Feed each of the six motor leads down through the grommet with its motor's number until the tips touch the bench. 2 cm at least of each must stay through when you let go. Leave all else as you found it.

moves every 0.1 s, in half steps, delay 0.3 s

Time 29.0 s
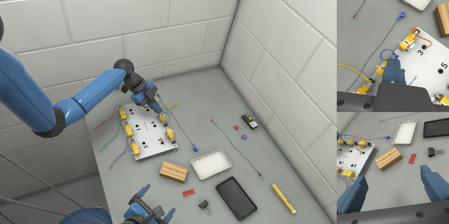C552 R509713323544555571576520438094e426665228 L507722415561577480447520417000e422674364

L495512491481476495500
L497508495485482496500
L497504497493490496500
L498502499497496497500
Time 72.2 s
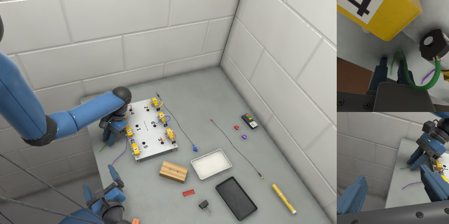C552 R456723344456531584576463553094e441671235 L455750394474591467579500439022e417674358

hold
hold
hold
L500490500
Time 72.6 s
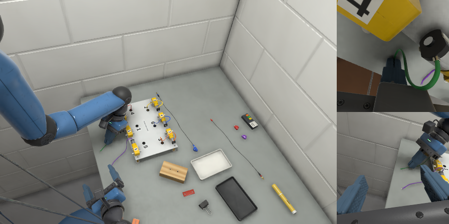C552 R456723344456531584576463553094e441671235 L455750394474591467579500439001e417674358

L502476501501498498500
L505456504506494499500
L507440504513490500500
L510434503521484499500
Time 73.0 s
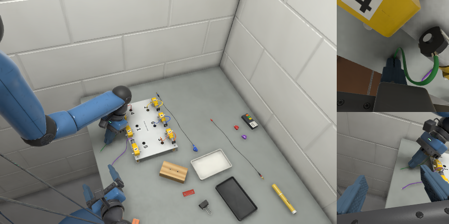C552 R456723344456531584576463553094e441671235 L455748394475591467579500439001e417674357

L515436504527478499500
L516440506528476500500
L518444510528476500500
L521450512530476499500
